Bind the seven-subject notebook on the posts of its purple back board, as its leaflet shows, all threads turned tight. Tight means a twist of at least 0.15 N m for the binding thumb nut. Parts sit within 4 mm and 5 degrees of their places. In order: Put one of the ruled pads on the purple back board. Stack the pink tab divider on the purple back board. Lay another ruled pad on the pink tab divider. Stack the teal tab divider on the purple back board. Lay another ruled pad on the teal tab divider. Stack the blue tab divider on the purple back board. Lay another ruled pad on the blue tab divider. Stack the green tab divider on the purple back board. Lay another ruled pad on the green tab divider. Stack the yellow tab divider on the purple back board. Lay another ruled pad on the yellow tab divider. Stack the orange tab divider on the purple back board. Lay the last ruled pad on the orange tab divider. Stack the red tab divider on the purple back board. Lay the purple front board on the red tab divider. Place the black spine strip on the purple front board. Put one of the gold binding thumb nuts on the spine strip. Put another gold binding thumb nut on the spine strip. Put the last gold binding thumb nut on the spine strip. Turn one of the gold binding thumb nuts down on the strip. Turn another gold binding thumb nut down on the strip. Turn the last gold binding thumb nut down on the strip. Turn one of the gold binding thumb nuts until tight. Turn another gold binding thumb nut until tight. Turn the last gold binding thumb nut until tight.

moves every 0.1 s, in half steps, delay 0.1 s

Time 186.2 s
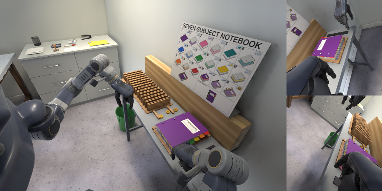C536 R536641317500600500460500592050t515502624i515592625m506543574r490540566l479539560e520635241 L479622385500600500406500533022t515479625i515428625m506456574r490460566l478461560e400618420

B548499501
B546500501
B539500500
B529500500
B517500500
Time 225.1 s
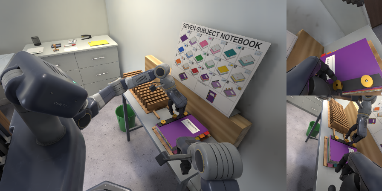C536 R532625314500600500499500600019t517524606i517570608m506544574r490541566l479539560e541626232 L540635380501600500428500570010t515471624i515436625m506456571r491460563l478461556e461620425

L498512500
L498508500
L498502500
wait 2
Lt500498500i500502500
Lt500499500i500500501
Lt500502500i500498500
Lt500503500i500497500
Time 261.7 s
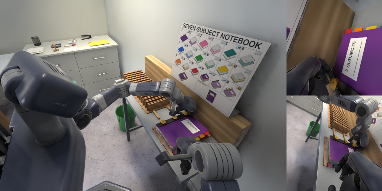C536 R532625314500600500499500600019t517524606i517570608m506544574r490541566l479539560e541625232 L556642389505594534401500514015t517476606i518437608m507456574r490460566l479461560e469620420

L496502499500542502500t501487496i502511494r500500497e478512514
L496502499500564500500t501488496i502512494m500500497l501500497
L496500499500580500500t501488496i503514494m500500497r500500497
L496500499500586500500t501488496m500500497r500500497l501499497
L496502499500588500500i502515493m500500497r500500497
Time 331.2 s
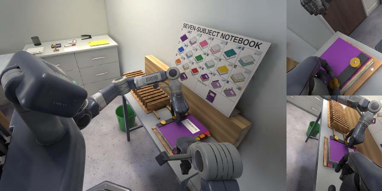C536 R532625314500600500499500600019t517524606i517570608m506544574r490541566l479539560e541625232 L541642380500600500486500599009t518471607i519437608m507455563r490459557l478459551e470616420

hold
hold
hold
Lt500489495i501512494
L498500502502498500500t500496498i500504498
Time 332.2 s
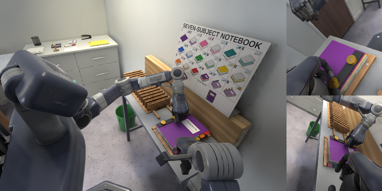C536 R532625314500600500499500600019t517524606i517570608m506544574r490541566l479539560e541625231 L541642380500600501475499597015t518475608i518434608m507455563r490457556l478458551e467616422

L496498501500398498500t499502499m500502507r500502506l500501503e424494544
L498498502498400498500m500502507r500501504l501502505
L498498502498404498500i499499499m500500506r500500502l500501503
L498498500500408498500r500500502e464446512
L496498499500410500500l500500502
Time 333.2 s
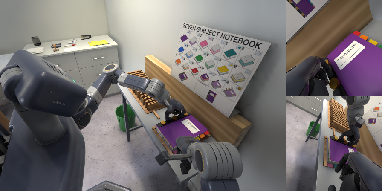C536 R532625314500600500499500600019t517524606i517570608m506544574r490541566l479539560e541625231 L540642381500600500413500451018t517477607i517430607m506457574r490459565l478460559e460597424

L496498499502396500500r500501501l501501501e579458434
L497498497502416500500r500501501e563468440
L497498497500458500500
hold
hold
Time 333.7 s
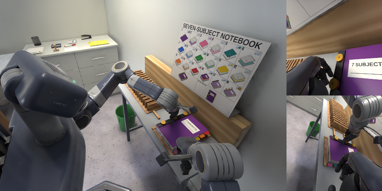C536 R532625313500600500499500600019t517524606i517570608m506544574r490541566l479539560e541625231 L540642381501600500454501411018t517477607i517430607m506457574r490460566l479461560e472590413

hold
Lt501495500i501505500
L498500502500502502500
Li501505500
L498498502500502500500t499502499i500505500
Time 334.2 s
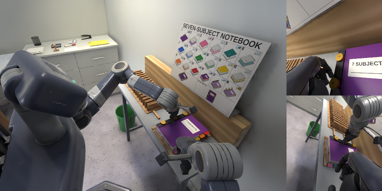C536 R532625314500600500499500600019t517524606i517570608m506544574r490541566l479539560e541625231 L540642381500600500453500412013t517473607i518434607m506457574r490460566l479461560e472590413

L498498500500506500500i500505500
L498500500500512500500t500501499i499500500
L498500500500526500500t501495499i501504498m500500499r500500499l500499498
L498498500500546500500t501489497i502509495m500500497r500500497l500500497
L498498500500574500500t501489497i502510495l501500497e442514546
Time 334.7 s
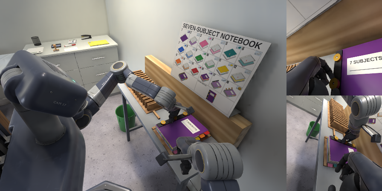C536 R532625314500600500499500600019t517524606i517570608m506544574r490541566l479539560e541625231 L540642381499600500439500420011t517473606i518437607m507457574r490460565l479461559e470591415

L500500500498598500500t500492497m500500497r500500497l501500497
L500500500498602500500t500489496i502512494m500500497r500500497e429538550
L498498500500596498500t500488495i502513493m500500497r500500497l500500498e440538538
L498498498500592498500t500487494i503515492m500500497r500500497l500500498
L498500498498590500500m500500497r500500497l500499498e482558516
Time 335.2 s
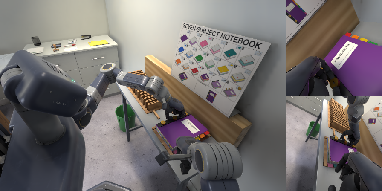C536 R532625314500600500499500600019t517524606i517570608m506544574r490541566l479539560e541625231 L540642381500600501400500505009t519471606i518437608m507457568r490460560l479461555e451602429

L498500498498590500500m500500497l500499498
Re500500500 L498500498500592500500m500500497r500499498l500499498e522552495
L498500498500596500500e542540487
L497500497500602500500m500499498l500499499
L497500497500608500500t499488494r499499499l500499499e577514460
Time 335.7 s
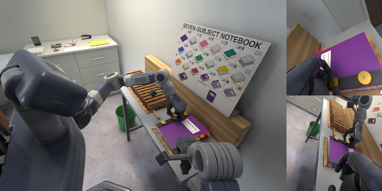C536 R532625314500600500499500600019t517524606i517570608m506544574r490541566l479539560e541625231 L541642381500600500435500576009t519470606i518437608m507456564r490459557l479460552e455613428

L497500497500612500500
Re501500504 L495500497502608498500e589484434
L494500499502572498500m500499499r500498499
L496500499502528500500
hold
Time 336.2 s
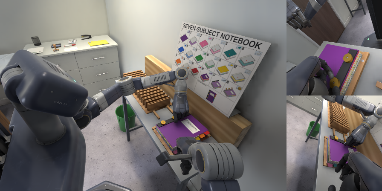C536 R532625314500600500499500600019t517524606i517570608m506544574r490541566l479539560e541625232 L541642380500600499514501599010t518470606i518437608m507455563r490457556l478459551e476612415

L496498501502500500500
hold
L498498500500500500500
hold
hold
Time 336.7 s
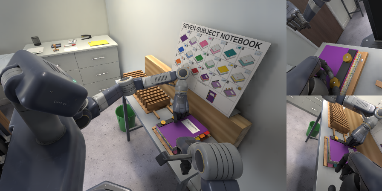C536 R532625314500600500499500600019t517524606i517570608m506544574r490541566l479539560e541625232 L541642380500600499515501599010t518470606i518437608m507455563r490457556l478459551e476612415

hold
Lt499488495
L496500499502498498500t499494498i501508497
L496500501502496498500t500501500i500500501
L496500501502492500500t500502500i500498500
L496500501500480500500t500503500i500497500
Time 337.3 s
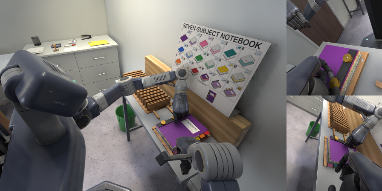C536 R532625314500600500499500600019t517524606i517570608m506544574r490541566l479539560e541625232 L541642380500600500512500599011t518472607i517436609m507455563r490457556l478459551e475612415

L498500502500446500500t500504500i500496499
L500500502500412500500t500505501i499495500m500501503r500501502l500501501e431512552
L497498503500398498500t499504500m500502507r500503504l501503503
L497498503500396498500t499501499i499498499m500502507r500502506l501502505e422492546
L498498502498400500500t499499499i500499499m500501507r500501504
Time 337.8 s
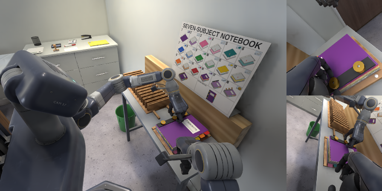C536 R532625314500600500499500600019t517524606i517570608m506544574r490541566l479539560e541625232 L540642381500600501447499585019t517477607i517430608m507456567r490459559l479461553e462615425

L498498502498404500500m500500505e448456521
L498500500500406498500r500500502l500500502
L496498499500410498500r500500502
L496498499498412500500m500500501r500500502l500500502
L498498500498410500500r500500502l500500502e531462480
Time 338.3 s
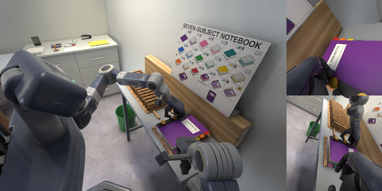C536 R532625314500600500499500600019t517524606i517570608m506544574r490541566l479539560e541625232 L540642381500600501401500511018t517476606i517430607m507457573r490459563l479461558e450602429

L498498500500408500500r500500502
L496500499500402500500
L496500499500398500500e577460442
L496498499500396500500
L496496499502404500500e576486435
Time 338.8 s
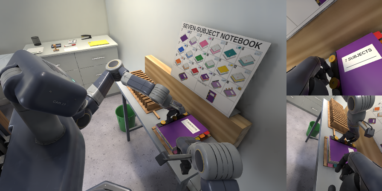C536 R532625314500600500499500600019t517524606i517570608m506544574r490541566l479539560e541625232 L540642381501600500431500428018t517476606i517430607m507457574r490459566l478461559e463591420

L497498497502442502500
hold
hold
L496500501500500500500
hold
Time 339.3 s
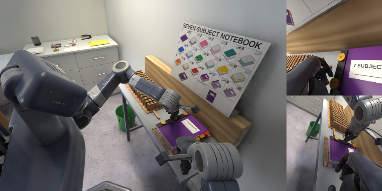C536 R532625314500600500499500600019t517524606i517570608m506544574r490541566l479539560e541625232 L539642381500600500461500408018t517476606i517430607m507457574r490459566l478461559e474589411

hold
Lt501495500i501505500
L500500500500502500500
Li501505500
L498498500500502500500t500501500i500505500
L498498500500506500500t499503500i500505500
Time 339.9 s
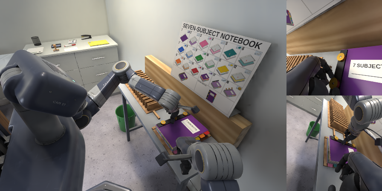C536 R532625314500600500499500600019t517524606i517570608m506544574r490541566l479539560e541625232 L540642381500600501460501409011t517472606i518435608m507457574r490459566l478461559e474589412

L498498502500512500500t500502500i499500500
L498500500500526500500t500495498i501504497m500500499r500500499l501500499
L498500500500546500500t501490496i502508495m500500497r500500497l501500497e464502531
L498498500498576500500t500494498i501505497
L500498500498600500500t501494498i501507498m500500497r500500497e425528561
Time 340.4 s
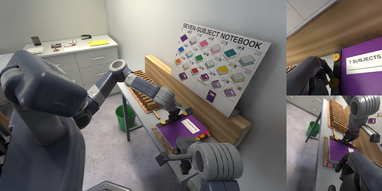C536 R532625313500600500499500600019t517524606i517570608m506544574r490541566l479539560e541625232 L540642381500600500428500431010t517472606i518437607m507457572r490460563l479461557e465590419

L500498500500604500500m500500497r500500497l501499497e424532554
L500498500500600500500t501493497i501508497m500500497e437538541
L500498500500594500500t500492497i502510496m500500497r500500497
L500498500498590498500t500491496i502511495m500500497r500499497l500500498
L500500498498588500500t501488494i503513493m500500497l500500498e495562511
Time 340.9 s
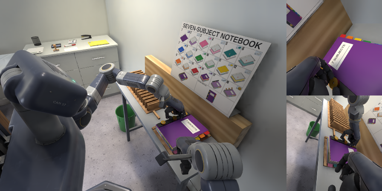C536 R532625314500600500499500600019t517524606i517570608m506544574r490541566l479539560e541625232 L540642381499600500400499508009t518471607i518437608m507457568r490460560l479460554e451599428

L500500498500590500500t501487493i503515492m500500497r500499498
Re500500500 L498500498500592498500r499499498l500499499e531538491
L498500498500596498500m500499498
L498500498502606500500r499499499l500499499
L498500498502614500500e590508449
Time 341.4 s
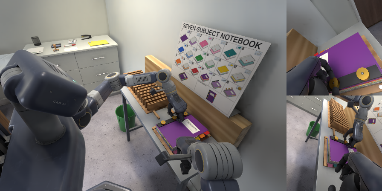C536 R532625314500600500499500600019t517524606i517570608m506544574r490541566l479539560e541625231 L541642380500600500444500583009t517471607i519437608m507456564r490458557l479459552e457613427

L497500497500616500500
L497498497500588500500e575480441
L497498497500542500500
hold
hold
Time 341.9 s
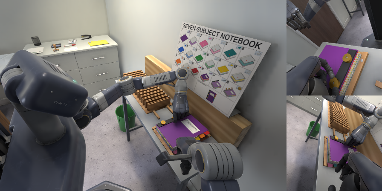C536 R532625314500600500499500600019t517524606i517570608m506544574r490541566l479539560e541625232 L541642380500600499514501599009t516471607i519437608m507456563r490458556l478459551e476612415

hold
Lt502493497i501508496
L498500500502496498500t501500500i500501500
L498500500502490498500t500502500i500499500
L496500499502480500500t500503500i500497500
L498500502502444500500t499504500i499496500
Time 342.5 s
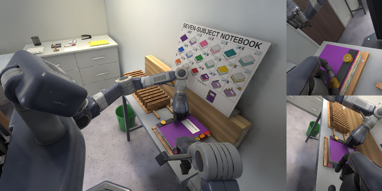C536 R532625314500600500499500600019t517524606i517570608m506544574r490541566l479539560e541625231 L540642380500600500507500600012t516473607i519435608m507456563r490458556l478459551e474612417

L499500504502408500500t500505501i499494500m500501503r500501502l500501502e425510557
L497498505500394500500t500504500m500500506r500501504l501502503
L495498503500392498500t501501499i499498499m500500506l500501505e418482545
L498498502500398498500m500500506r500501506e431458532
L498498500498404498500m500500505l500500502e447436517
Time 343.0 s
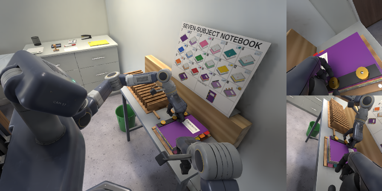C536 R532625314500600500499500600019t517524606i517570608m506544574r490541566l479539560e541625231 L540642381499600501429499571019t516477607i518430608m507456569r490459560l478461555e457612427

L498498500498408498500r500501504l501500502
L496500501500412500500m500500502e489440493
L496500501500412500500r500500502l500500502e517476489
L496500499500408498500l500500502e540480478
L498498500500402498500
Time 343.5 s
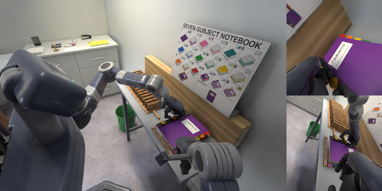C536 R532625314500600500499500600019t517524606i517570608m506544574r490541566l479539560e541625231 L540643381499600500400499492018t517477606i517430607m507456574r490460566l478461558e451597428

L498496500500396500500
L497498497500392500500e582460437
L497500497502390500500
L496498499502396502500e582490428
L496498499502432502500
